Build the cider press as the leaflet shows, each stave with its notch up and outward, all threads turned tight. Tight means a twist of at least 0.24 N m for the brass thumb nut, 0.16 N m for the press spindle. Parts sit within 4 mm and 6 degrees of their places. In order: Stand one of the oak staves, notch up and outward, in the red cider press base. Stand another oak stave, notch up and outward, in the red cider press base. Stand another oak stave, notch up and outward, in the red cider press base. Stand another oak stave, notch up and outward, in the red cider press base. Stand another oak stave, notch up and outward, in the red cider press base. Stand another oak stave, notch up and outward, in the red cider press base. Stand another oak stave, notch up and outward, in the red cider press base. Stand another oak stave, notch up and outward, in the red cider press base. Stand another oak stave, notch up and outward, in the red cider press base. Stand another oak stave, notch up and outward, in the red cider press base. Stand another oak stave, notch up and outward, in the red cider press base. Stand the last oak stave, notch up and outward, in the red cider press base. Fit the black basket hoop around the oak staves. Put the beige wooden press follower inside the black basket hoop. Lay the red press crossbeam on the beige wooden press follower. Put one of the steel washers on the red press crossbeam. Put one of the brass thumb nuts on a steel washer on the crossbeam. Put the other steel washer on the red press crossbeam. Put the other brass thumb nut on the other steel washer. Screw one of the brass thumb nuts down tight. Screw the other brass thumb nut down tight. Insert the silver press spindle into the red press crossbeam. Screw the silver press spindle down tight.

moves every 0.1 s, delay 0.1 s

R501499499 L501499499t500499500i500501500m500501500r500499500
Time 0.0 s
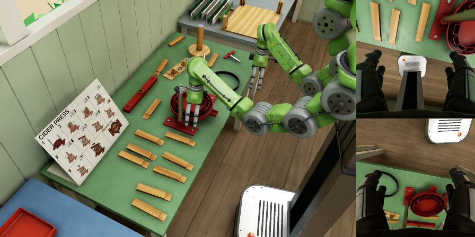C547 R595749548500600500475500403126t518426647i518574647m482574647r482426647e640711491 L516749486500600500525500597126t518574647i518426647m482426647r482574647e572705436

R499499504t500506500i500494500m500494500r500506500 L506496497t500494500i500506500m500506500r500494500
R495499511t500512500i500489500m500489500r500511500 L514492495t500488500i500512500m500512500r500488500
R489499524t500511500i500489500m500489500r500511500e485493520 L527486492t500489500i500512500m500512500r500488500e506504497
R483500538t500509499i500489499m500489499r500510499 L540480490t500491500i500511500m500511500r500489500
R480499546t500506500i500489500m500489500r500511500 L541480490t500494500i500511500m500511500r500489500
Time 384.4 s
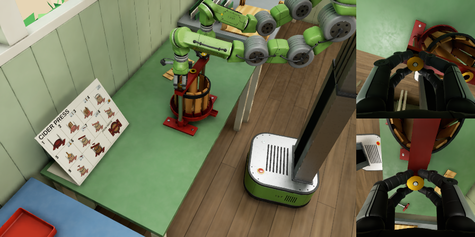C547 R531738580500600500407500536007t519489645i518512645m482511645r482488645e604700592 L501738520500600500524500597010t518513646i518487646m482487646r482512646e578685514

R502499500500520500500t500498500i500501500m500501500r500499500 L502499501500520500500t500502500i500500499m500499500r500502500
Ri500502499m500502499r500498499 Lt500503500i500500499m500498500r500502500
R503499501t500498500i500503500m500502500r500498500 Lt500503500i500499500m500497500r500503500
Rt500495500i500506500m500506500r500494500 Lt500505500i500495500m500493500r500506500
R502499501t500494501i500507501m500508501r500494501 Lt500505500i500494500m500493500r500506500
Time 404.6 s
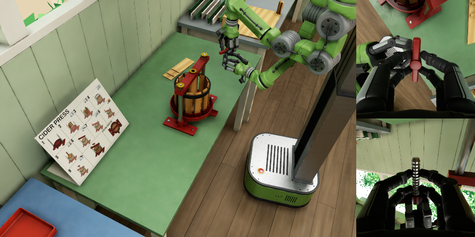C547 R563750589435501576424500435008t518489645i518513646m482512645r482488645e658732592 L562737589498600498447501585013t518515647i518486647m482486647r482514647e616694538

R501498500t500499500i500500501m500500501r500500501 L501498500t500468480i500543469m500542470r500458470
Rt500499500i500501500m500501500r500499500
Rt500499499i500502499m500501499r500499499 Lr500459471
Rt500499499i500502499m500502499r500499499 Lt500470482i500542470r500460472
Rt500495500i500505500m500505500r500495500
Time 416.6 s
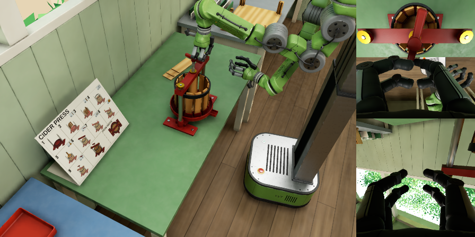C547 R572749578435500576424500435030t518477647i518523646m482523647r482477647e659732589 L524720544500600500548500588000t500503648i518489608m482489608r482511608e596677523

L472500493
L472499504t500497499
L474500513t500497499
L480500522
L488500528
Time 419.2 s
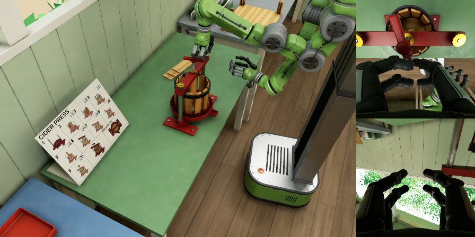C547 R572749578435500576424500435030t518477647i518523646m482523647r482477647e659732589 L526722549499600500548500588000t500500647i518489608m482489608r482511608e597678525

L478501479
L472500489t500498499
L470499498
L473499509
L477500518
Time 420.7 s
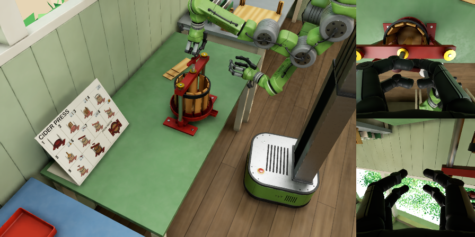C547 R572749578435501576424500435030t518477647i518523646m482523647r482477647e659732589 L520723558499600500548500588000t501500647i518489608m482489608r482511608e591677530

L512500472
L503500469
L492501472t500498499
L483501476
L476500483t500497499
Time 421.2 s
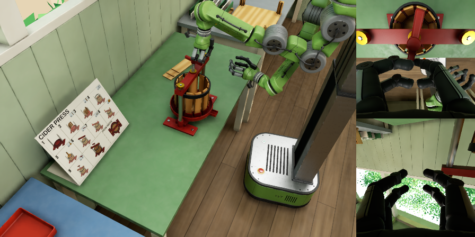C547 R572749578435500576424500435030t518477647i518523646m482523647r482477647e659732589 L525723544500600500548500588000t500503648i518489608m482489608r482511608e597679523

L471500491t500497499
L471499503t500497499
L474499513
L480500522t501498499
L487500528t501500500
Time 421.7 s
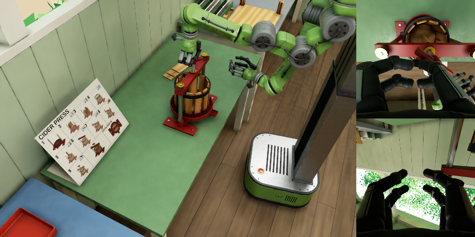C547 R572749578435501576424500435030t518477647i518523646m482523647r482477647e659732589 L510724542501600500548500588000t500499646i518489608m482489608r482511608e583674524

L498500532
L508500531
L518500527t500503501
L525499521t500503501
L527500511t500503502
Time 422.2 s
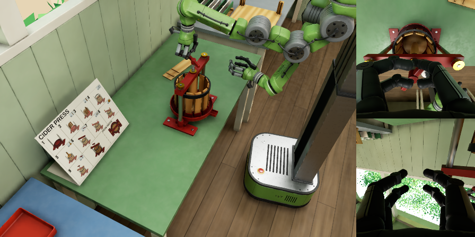C547 R571749578435501576424500435030t518477647i518523646m482523647r482477647e659732589 L509724557500600500548500588000t501498646i518489608m482489608r482511608e582674531

L525500504
L520500499t499503501
L515500498t498506502
L510500498
Lt496508502
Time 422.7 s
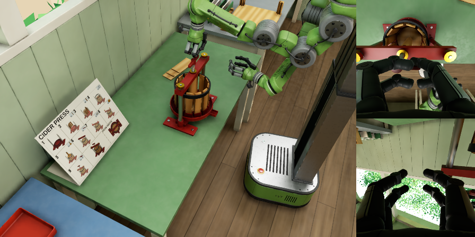C547 R571749578435501576424500435030t518477647i518523646m482523647r482477647e659732589 L519724559499600500548501588000t505496646i518489608m482489608r482511608e590678531

L508500499t495509502
Lt494510502
L506500499t492511502
L504500500
L500499500t491511502
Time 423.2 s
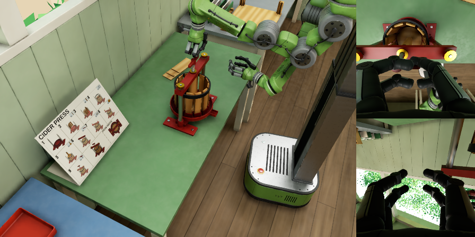C547 R571749578435501576424500435030t518477647i518523646m482523647r482477647e659732589 L519724559499600500548501588000t506496647i518489608m482489608r482511608e591678531

L495496501
L489491501t491507500
L484484503t493508500
L478480505t498505500
L470485507t501501500
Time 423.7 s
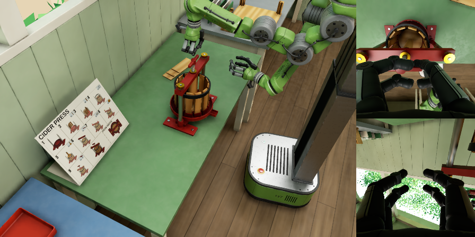C547 R572749578435500576424500435030t518477647i518523646m482523647r482477647e659732589 L514720560500600500548500588000t498503648i518489608m482489608r482511608e585673533

L464491509t501499500
L465494510
Re500499500 L472495508e474478508
Re500498500 L481497505t501497499e482483505
L492498502
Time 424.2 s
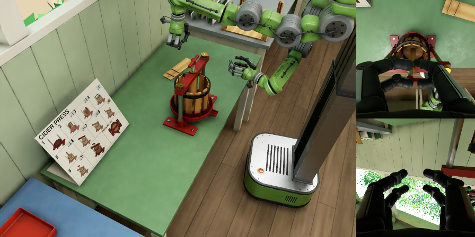C547 R571749578435501576424500435030t518477647i518523646m482523647r482477647e659732589 L497716564501600499548500588000t499502648i518489608m482489608r482511608e569658538

hold
hold
hold
hold
hold
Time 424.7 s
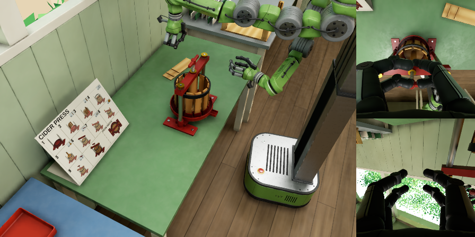C547 R572749578435500576424500435030t518477647i518523646m482523647r482477647e659732589 L494715565500600500548500588000t500500647i518489608m482489608r482511608e567656538

Lt501506502i500499506m500499506r500502506
Lt505527506i500487525m500487525r500513525
Lt510550506i500461538m500461538r500539538
Lt515561499i500444531m500444531r500556531
Lt511548494i500451514m500451514r500549514
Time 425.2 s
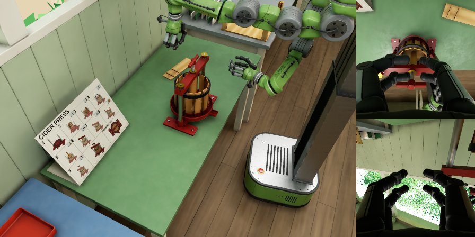C547 R572749578435501576424500435030t518477647i518523646m482523647r482477647e659732589 L494716565500600500548500588033t505525653i518476633m482476633r482524633e567656538

Lt506528492i500471500m500471500r500529500
Lt504511496i500489498
hold
hold
hold
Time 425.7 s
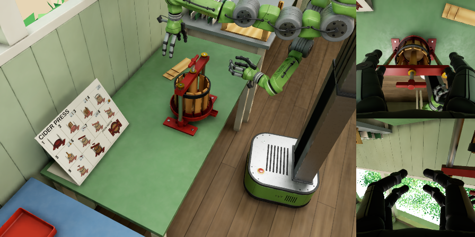C547 R572749578435501576424500435030t518477647i518523646m482523647r482477647e659732589 L494716565500600500548500588126t517574647i518426647m482427647r482573647e567656538

hold
hold
hold
hold
hold
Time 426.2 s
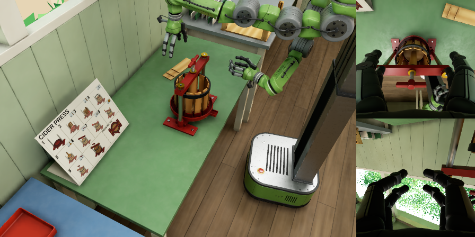C547 R572749578435501576424500435030t518477647i518523646m482523647r482477647e659732589 L494716565500600500548500588126t518574647i518426646m482426646r482574646e567656538

hold
hold
hold
hold
hold
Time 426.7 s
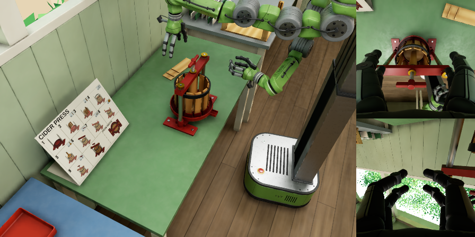C547 R572749578435501576424500435030t518477647i518523646m482523647r482477647e659732589 L494716565500600500548500588126t518574647i518426646m482426646r482574646e567656538

done
